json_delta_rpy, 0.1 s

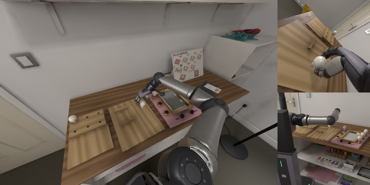R 419 -347 115, -1 1 -100, 47 89 0, 39, tips 12 14 104, 21 66 105, 6 66 105, -8 36 47. Base. Head -40 43. Camera 114 -56 600, 56 -47 -68, -64 -76 0

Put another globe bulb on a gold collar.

{"arm": {"position": {"x": -7.8, "y": -23.1, "z": 0.6}, "rotation": {"roll": 0.1, "pitch": 0.0, "yaw": 3.9}, "grip": 0.30}}
